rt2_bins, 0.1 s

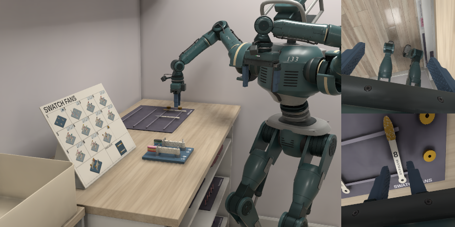R 111 -598 851, 0 0 -100, -89 -46 0, 30. L 459 122 1107, 0 0 -100, 0 -100 0, 110. Base. Camera 1706 893 1399, -69 -67 -26, -70 72 0

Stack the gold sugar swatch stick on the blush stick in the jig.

0 128 128 121 127 129 128 197 128 128 128 128 128 128 0 128 128 128
